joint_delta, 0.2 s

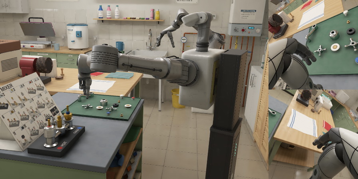R joints 27 98 16 111 -84 93 -150, 446 -401 1238, 0 0 -100, 100 0 0, 104, tips 9 -10 133, 25 112 135, 7 113 135, -11 113 131. L joints 83 87 -87 123 87 -39 15, 601 289 1015, 0 0 -100, -74 67 0, 59, tips 13 -13 133, 25 -88 135, 7 -88 135, -11 -43 71. Torso joints 698. Base. Camera -351 1361 1464, 49 -82 -28, -86 -52 2

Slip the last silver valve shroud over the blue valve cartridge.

R499499501500500500500500 L490429502491428497574501t500500500m500499500r500500500 B500500500
